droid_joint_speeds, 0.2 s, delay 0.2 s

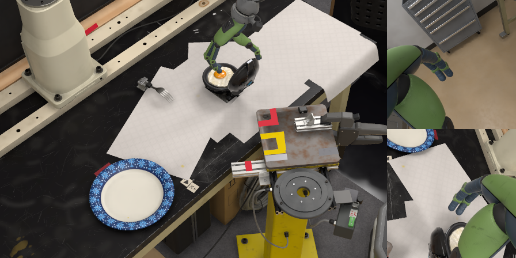R joints 23 8 -29 93 -4 43 -12, 410 -704 223, -20 16 -97, 75 -61 -26, 99, tips 15 -16 143, 23 98 144, 6 98 144. L joints -40 21 4 97 -49 56 63, 554 -39 352, 0 0 -100, -100 0 0, 118, tips 15 27 141, 23 -110 144, 6 -110 144. Torso joints 355. Camera 1355 166 1520, -41 -47 -78, -71 70 -5

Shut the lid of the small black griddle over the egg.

[0.19, 0.22, 0.04, 0.13, 0.25, -0.35, -0.24, 0.16, 0.000, 0.000, 0.000, 0.000, 0.000, 0.000, 0.000, 0.000, 0.000, 0.00, 0.00, 0.00, 0.00, 0.00, 0.00, 0.00, 0.00, 0.000, 0.000, 0.000, 0.000, 0.000, 0.000, 0.000, 0.000, 0.000, 0.000]
